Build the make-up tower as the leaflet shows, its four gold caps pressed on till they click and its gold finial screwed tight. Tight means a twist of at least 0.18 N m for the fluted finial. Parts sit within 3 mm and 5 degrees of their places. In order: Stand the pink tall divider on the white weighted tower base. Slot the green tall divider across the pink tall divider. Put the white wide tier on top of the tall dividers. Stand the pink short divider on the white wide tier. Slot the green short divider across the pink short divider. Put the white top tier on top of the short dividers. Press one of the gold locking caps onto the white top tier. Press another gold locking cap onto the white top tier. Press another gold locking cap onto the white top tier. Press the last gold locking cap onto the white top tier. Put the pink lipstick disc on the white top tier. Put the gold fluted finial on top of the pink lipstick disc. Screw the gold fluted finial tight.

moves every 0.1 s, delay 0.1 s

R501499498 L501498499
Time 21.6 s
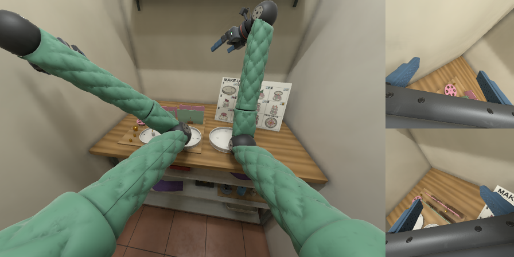C537 R540522438447554565581510558110e559605349 L385530387469545584582467548110e487593356

hold
L500497498
L500496498
Re501501498 L500494498e503502497
L500493499e503501497
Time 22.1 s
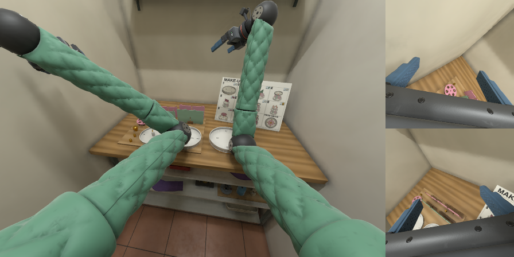C537 R540522438447554565581510558110e559605349 L385529387469545584582467548110e487592356

Re501501497 L500492499e503500497
R500499499e501501497 L500492498e503499497
Re501500497 L501490498e503497497
Re501500496 L501489499e503496497
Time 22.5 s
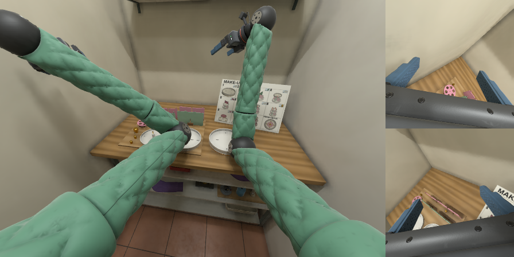C537 R540526438447554565581510558110e559608348 L385530387469545584582467548110e487593356

Re501500496 L500487499e503495497
Re501500495 L500485498e503493497
Re501500495 L500485498e503493497
Re501499494 L501484499e503492497
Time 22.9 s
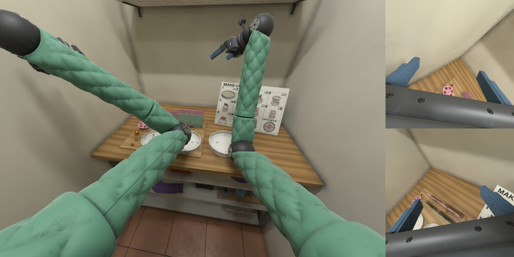C537 R540531438447554565581510558110e559613346 L385530387469545584582467548110e487593356

R500500499e501499494 L501483499e503491497
Re501498493 L500482499e503490497
Re501498493 L500482498e503489497
Re501497493 L500480498e503488498
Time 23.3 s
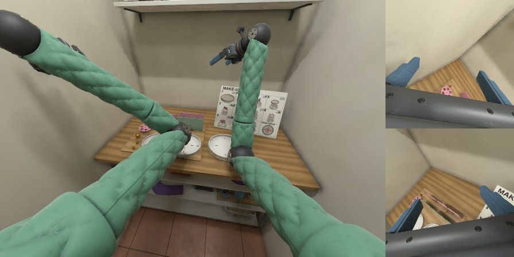C537 R540538438447554565581510558110e558618344 L385530387469545584582467548110e487594356

Re501497493 L500480498e503488498
Re501497492 L500478499e503486498
Re500496492 L501478499e503486497
Re500496491 L501477498e503486497
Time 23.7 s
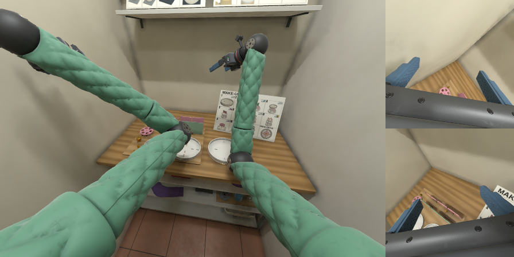C537 R540546438447554565581510558110e558625341 L385529387469545584582467548110e487593356

Re501495491 L500477498e502485497
Re501495490 L500476498e502484498
Re501495490 L500476498e503484498
Re501494491 L501476499e503484498
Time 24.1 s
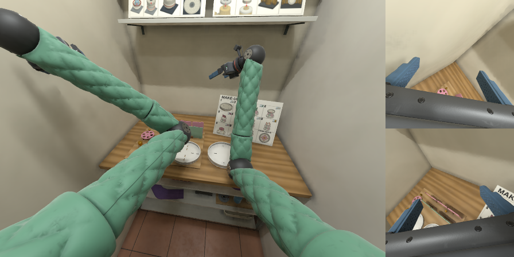C537 R540555438447554565581510558110e558632337 L385529386469545584582467548110e487593356

R501499499e501494491 L501474499e502483498
Re500493491 L501475498e502484498
Re500493490 L500476498e503484498
Re501493490 L500477498e503484497
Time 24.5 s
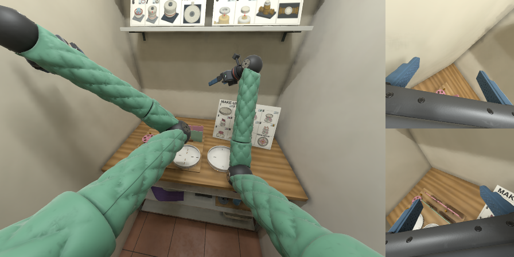C537 R540565438447554565581510558110e557638331 L385528386469545584582467548110e487591356

Re501493490 L500477498e503485497
Re501492490 L501477499e503485497
Re501492490 L501477499e503485497
Re501491490 L500476498e503484498
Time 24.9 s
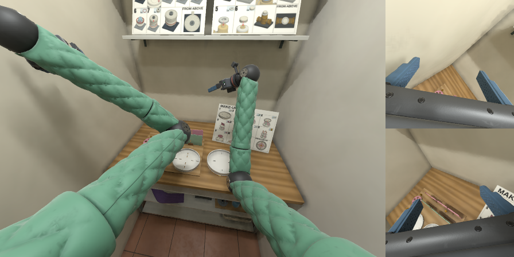C537 R540573437447554565581510558110e557644328 L385528387469545584582467548110e487593356

Re500491491 L500477498e503485497
Re500491491 L500479498e503487497
Re501490491 L501478499e503486497
Re501490491 L501478498e503486497
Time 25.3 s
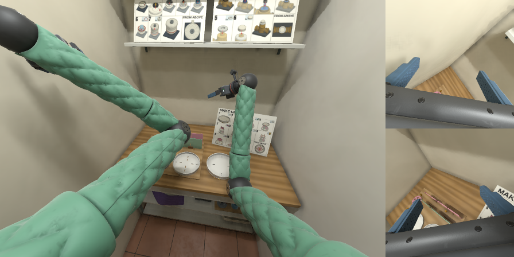C537 R540582437447554565581510558110e557650323 L385528386469545584582467548110e487592356

Re501489491 L501478498e503486497
Re500489491 L500478498e503485497
Re500489491 L500478498e503485497
Re501488491 L500477499e503485497
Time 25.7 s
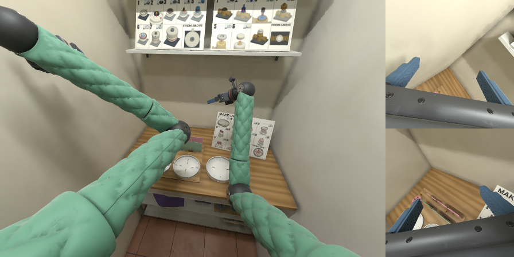C537 R540591437447554565581510558110e557655318 L385528386469545584582467548110e487593356

Re501488491 L500478499e503486497
Re501487492 L501479498e504486497
R501498498e501488492 L501480498e504488497
Re501487492 L500480498e504487497
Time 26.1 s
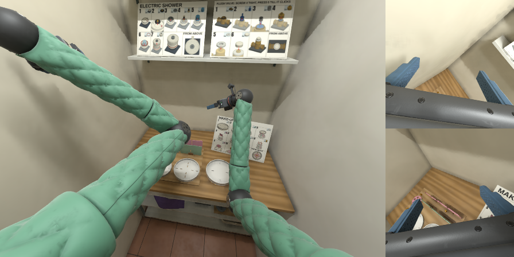C537 R540600437447554565581510558110e557660313 L385529386469545584582467548110e487593356

Re500487492 L500482498e504489496
R500499499e500487493 L500482498e504490496
R500498499e501488495 L500484498e503491497
Re501490496 L500484499e503492497
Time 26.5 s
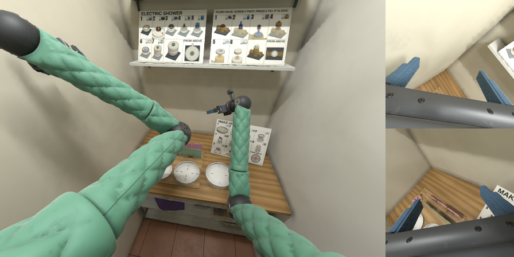C537 R540609437447554565581510558110e556664309 L385530386469545584582467548110e487594356

Re501490497 L501485499e503493497
Re501491498 L501487498e503494497
Re501491499 L500488498e503495497
Re500492499 L500489498e503496498
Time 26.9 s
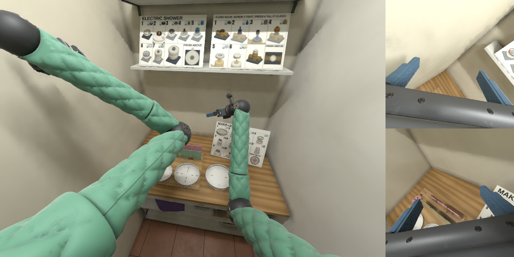C537 R540614437447554565581510558110e556666306 L385530386469545584582467548110e487593355

Re500492500 L500490498e503498497
L500491498e502499498
Re501493501 L500492498e503500497
R500497499 L501494498
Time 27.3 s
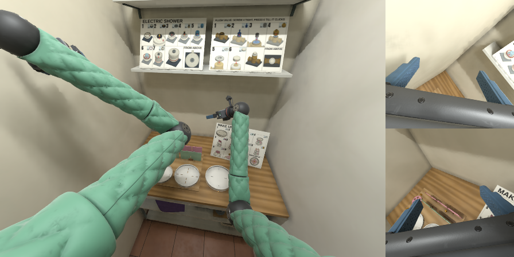C537 R540617437447554565581510558110e556667304 L385530386469545584582467548110e487593356

L501495498
hold
hold
hold
R495492495504501500500 L503496502498498503500
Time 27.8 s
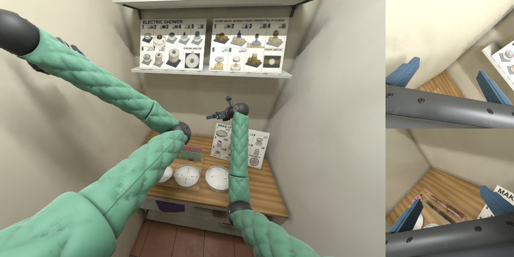C537 R540618437447554565581510558110e556667304 L385529386469545584582467548110e487592356

R489486491509502501500 L506495507495495506500
R484482488513503502500 L509495511492493509500
R481479487515503502500 L510494513490491511500
R479476486517503502500 L511493515489491513500
